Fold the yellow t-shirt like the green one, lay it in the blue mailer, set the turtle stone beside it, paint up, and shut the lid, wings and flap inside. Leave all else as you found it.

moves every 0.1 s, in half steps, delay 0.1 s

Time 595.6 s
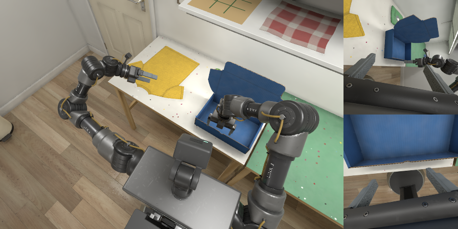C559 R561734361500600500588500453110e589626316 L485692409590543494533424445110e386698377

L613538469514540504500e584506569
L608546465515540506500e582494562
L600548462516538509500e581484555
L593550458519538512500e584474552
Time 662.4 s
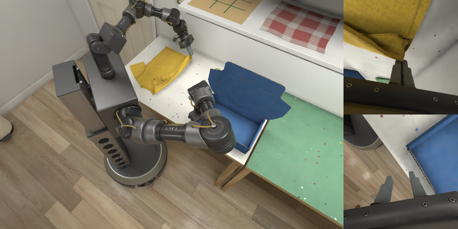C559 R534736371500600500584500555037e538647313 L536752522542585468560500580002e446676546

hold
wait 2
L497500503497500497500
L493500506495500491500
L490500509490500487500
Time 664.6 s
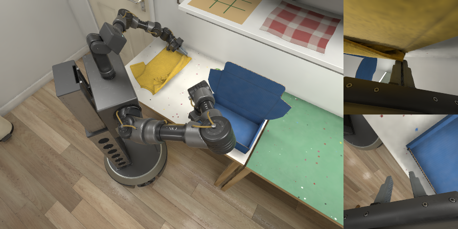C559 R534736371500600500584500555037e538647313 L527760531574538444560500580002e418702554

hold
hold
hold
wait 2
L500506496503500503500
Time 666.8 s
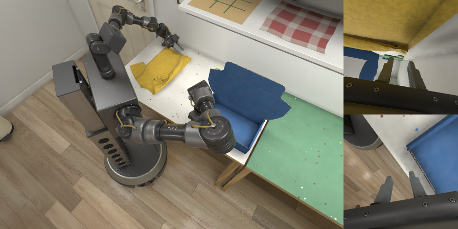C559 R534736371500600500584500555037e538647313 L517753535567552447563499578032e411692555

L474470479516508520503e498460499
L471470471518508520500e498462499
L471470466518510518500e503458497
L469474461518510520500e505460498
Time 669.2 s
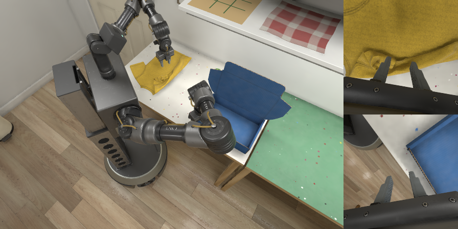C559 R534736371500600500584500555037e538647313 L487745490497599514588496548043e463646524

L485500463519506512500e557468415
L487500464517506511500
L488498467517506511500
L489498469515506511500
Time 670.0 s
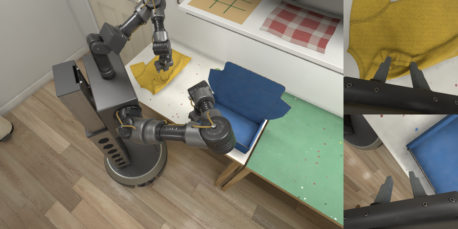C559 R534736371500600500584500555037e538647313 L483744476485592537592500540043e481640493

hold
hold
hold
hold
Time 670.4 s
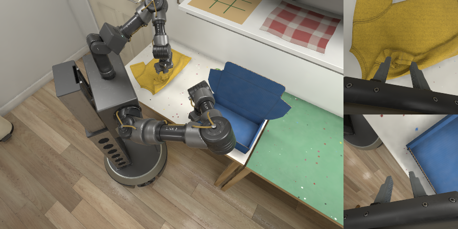C559 R534736371500600500584500555037e538647313 L482744475484591539592500539043e481640492

L503502493504500502500
L504506486506500502500
L503508482507498503500
L504510480507498503497
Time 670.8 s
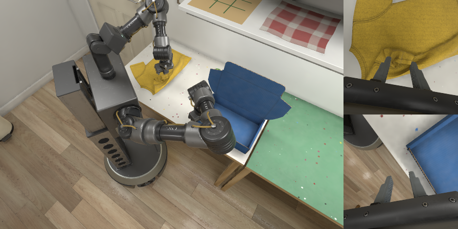C559 R534736371500600500584500555037e538647313 L483745473483590541592500539043e484641487

L504514480507498503500e519510454
L503516482509500504500e520508448
L502516484509500504500e519512449
L502518486509498504500
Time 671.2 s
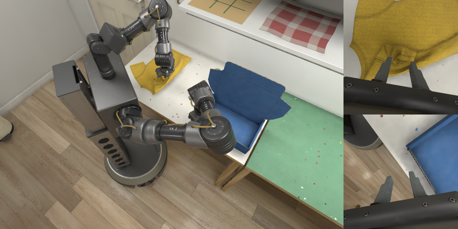C559 R534736371500600500584500555037e538647313 L483748469480586546592500540040e488644477

L501520487511498505500
L499520491511498505497
L499520493511498505500
L498522495511498505500
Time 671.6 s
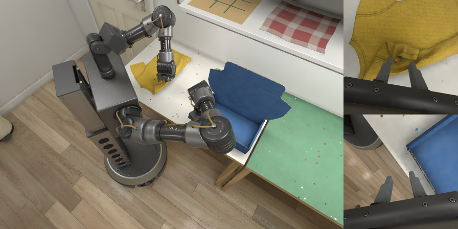C559 R534736371500600500584500555037e538647313 L484753467476581553591500541037e492649469

L498524499511500505500
L499522502509500504500
L498522504505500504500
L497522507
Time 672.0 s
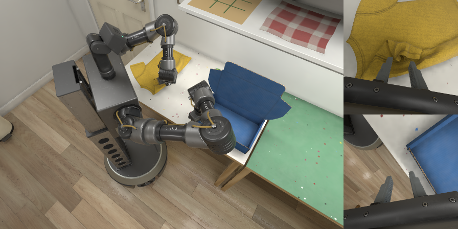C559 R534736371500600500584500555037e538647313 L483757467474577558591500542037e495655464

L494522508500500500500
L494522510
L493520512
L495516511
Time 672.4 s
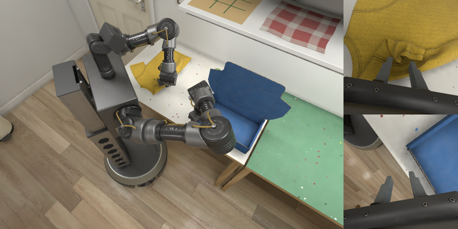C559 R534736371500600500584500555037e538647313 L482762469473577558591500542037e496659465

L497508507
hold
hold
L500500500500500500497
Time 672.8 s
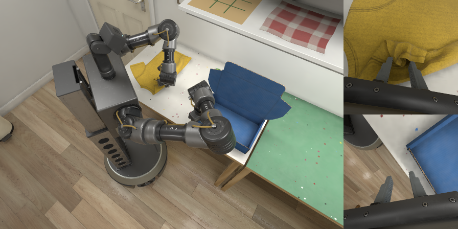C559 R534736371500600500584500555037e538647313 L482763470473577558591500542037e496660466

hold
hold
hold
hold
L500500500500500500496
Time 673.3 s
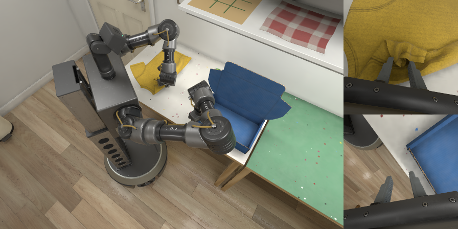C559 R534736371500600500584500555037e538647313 L482763470473577558591500542034e496660466

hold
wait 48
L500500500500500500495
hold
hold
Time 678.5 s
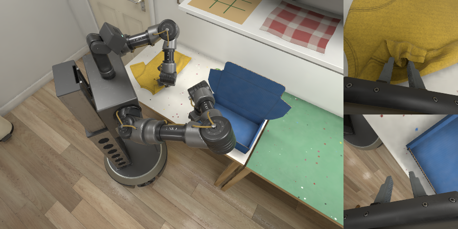C559 R534736371500600500584500555037e538647313 L482763470473577558591500542025e496660466

hold
L498500499500500500495
hold
hold
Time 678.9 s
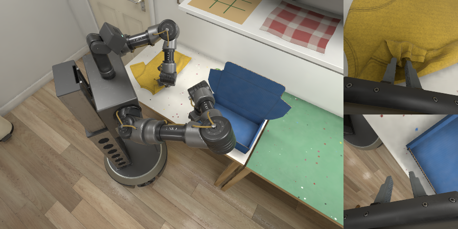C559 R534736371500600500584500555037e538647313 L482763470473577558591500542020e497660466

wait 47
L500500500500500500495
hold
hold
hold
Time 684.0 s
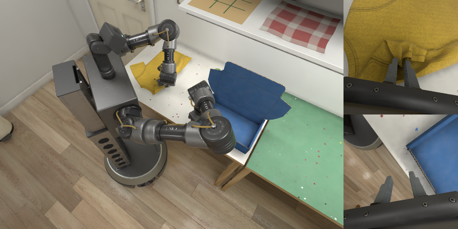C559 R534736371500600500584500555037e538647313 L482763470473577558591500542015e497660466

hold
hold
hold
hold
hold
hold
hold
hold
hold
hold
hold
hold
hold
hold
hold
hold
hold
hold
hold
hold
hold
hold
hold
hold
hold
hold
hold
hold
hold
hold
hold
hold
hold
hold
hold
hold
hold
hold
hold
hold
hold
hold
hold
hold
hold
hold
L499500502500500500495
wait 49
L500498500500500500497
hold
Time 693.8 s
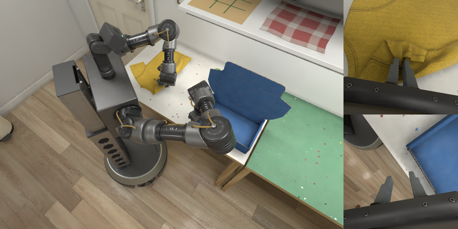C559 R534736371500600500584500555037e538647313 L482763470473577558591500542010e496660466

L500500500
hold
hold
hold
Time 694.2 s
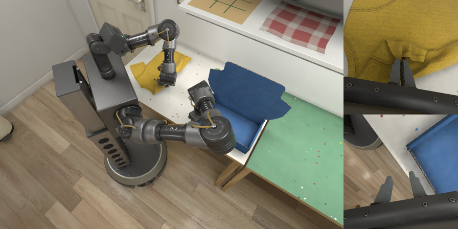C559 R534736371500600500584500555037e538647313 L482763470473577558591500542005e497660466

L500500500500500500495
hold
hold
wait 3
L497500501498500499500
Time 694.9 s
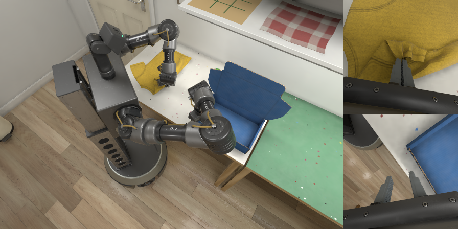C559 R534736371500600500584500555037e538647313 L482763470473577558591500542002e497660466

L497500503493500497500
L496502505488500493500
L496502505484500491500
L497502503482500492500
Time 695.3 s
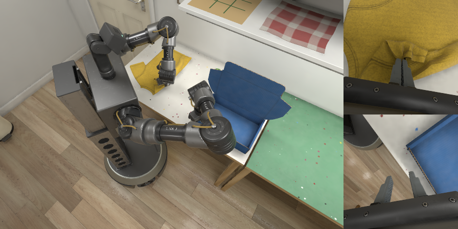C559 R534736371500600500584500555037e538647313 L481763470476582552591500542002e495658472

L497500503482500492500
L498498504480500492500
L498498504478500491500e477480560
L499498502478498491500
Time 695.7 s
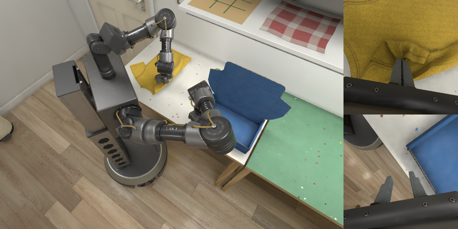C559 R534736371500600500584500555037e538647313 L481763471482591538591500542002e492655484

L497498501477498488500
L501496498475500487500
L501496498474500489500
L502496496474500489500
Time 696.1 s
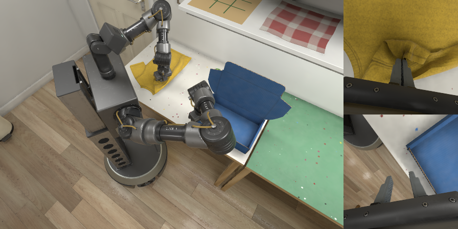C559 R534736371500600500584500555037e538647313 L481763471489596524591500542002e485653498

L502494496473500487500
L505490493473500487500
L508484492472502489500
L508478490472502489500
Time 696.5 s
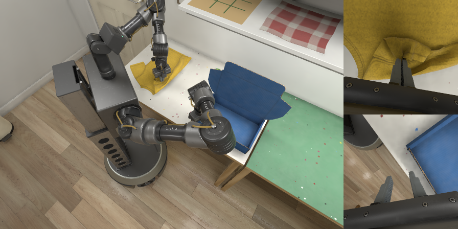C559 R534736371500600500584500555037e538647313 L482760469499600502591500541002e476653514

L512474488470500488500e439496568
L512470486472500489500e441502564
L512466486472502489500e437506563
L512466486472502489500e437510558
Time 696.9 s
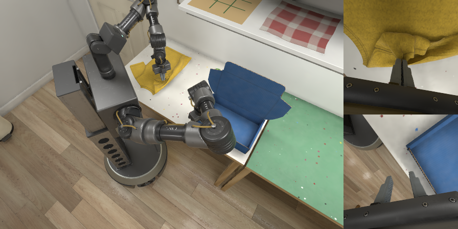C559 R534736371500600500584500555037e538647313 L485754466508598483591500541002e464653527

L514468486473500487500
L514468486474502489500
L514468488473504491500
L512470488475504492500
